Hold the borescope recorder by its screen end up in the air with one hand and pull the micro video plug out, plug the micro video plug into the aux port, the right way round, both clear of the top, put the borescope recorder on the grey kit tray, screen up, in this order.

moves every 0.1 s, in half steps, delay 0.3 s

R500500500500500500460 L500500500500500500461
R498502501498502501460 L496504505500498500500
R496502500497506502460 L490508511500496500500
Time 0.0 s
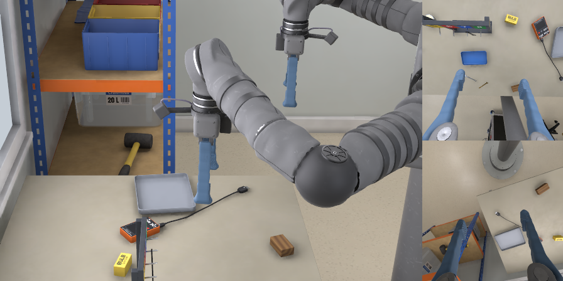C526 R553675671500600500488500401124e591622744 L498679561500600500511500599124e544635494

R489506502492516505460 L480518525498490501500
R484508501486526509460 L468528539498484504500
R478512502481532512460 L458538553498476504500
R475512502477536512473 L451542562499474506500
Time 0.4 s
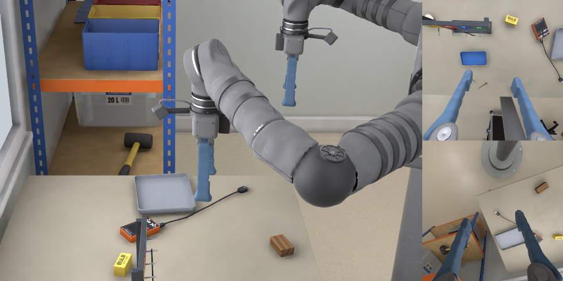C526 R552675671499600498485498401083e592624745 L497680562500600500509500600085e542635496

R473512503476538511500 L448546564499472506500
R473512503474540512500 L447546567497472507500
R472512504473540510500 L447546567497472507500
R473512503472540508500 L447546567497472507500
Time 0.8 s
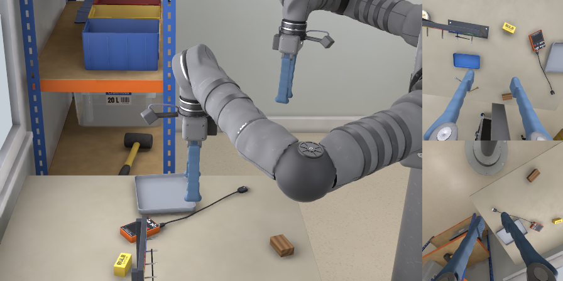C526 R548677671492599488468486406040e596629748 L490686571498600498496502600085e537637502

R473512503471538507500 L446546565500472507500
R473514503471538507500 L446546565500472507500e471530573
R473514503470538505500 L446546565500474507500
R472512504470538505500 L447548567500474507500
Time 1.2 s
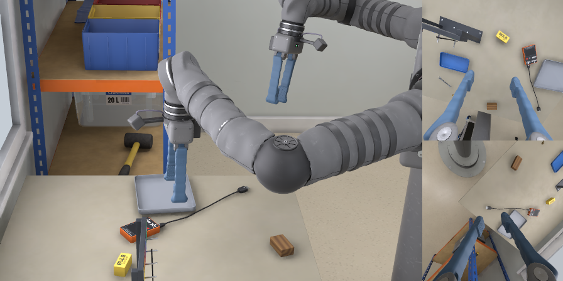C526 R543679672481595474446468422040e604640753 L480695584496600496477503597085e528642517

R471512502469536503500 L447546567498472508500
R473512503466536503500e542556506 L447548567498472508500
R473512503465534501500e543556504 L446546565499472510500
R473510503464534499500 L446546565501472509500
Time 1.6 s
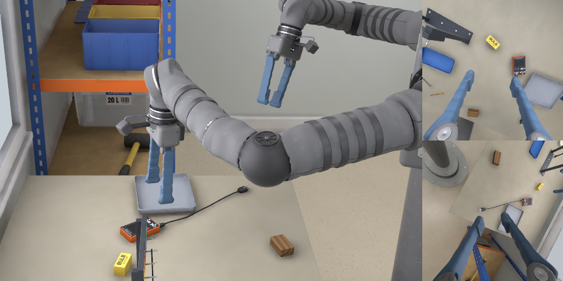C526 R538682672472589463431455443040e611649755 L470703595494600494461503592085e523646531

R473510503466532498500 L449550561501474509500
R476510503466530498500 L454556555500478507500
R479510504470526498500 L465568541500482507500
R481508503475522497500 L475580523
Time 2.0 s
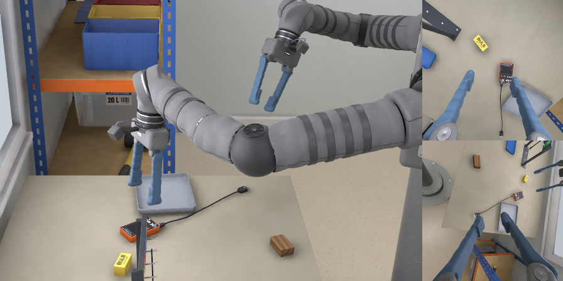C526 R533683673464580452422446469040e617658755 L461711606491599492446502584085e520650547

R484506501480516498500 L483582511500494504500
R488504500486512500500 L489572502
R496504500491508501500 L496548500
R498502501496504500500
